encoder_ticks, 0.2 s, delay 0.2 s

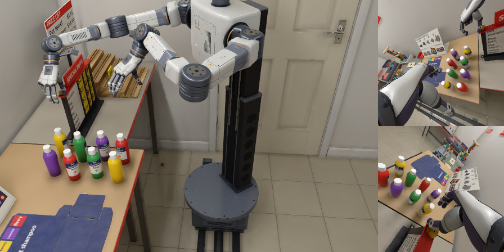R joints 78 29 -68 45 98 -66 -47, 730 -224 1055, 0 0 -100, 57 82 0, 45, tips 31 17 124, 23 77 125, 6 77 125, -10 40 63, -21 38 55. L joints 89 24 -80 116 56 -98 86, 500 14 1149, 0 0 -100, -100 0 0, 96, tips 15 12 123, 21 -106 124, 4 -106 125, -13 -107 122, -28 -104 102. Torso joints 793. Base. Camera 885 1160 1855, -40 -69 -61, -86 52 -2
2932,2382,1270,2560,3162,1293,1515,45,31,17,124,23,77,125,6,77,125,-10,40,63,-21,38,55,3062,2318,1135,3363,2685,929,3030,96,15,12,123,21,-106,124,4,-106,125,-13,-107,122,-28,-104,102,793,0,0,2048

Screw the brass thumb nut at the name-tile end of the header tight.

2931,2393,1288,2536,3183,1250,1428,46,15,16,124,23,77,125,6,77,126,-10,41,62,-20,38,55,3064,2315,1135,3365,2685,926,3033,96,15,12,123,21,-106,124,4,-106,125,-13,-107,122,-28,-104,102,793,0,0,2048
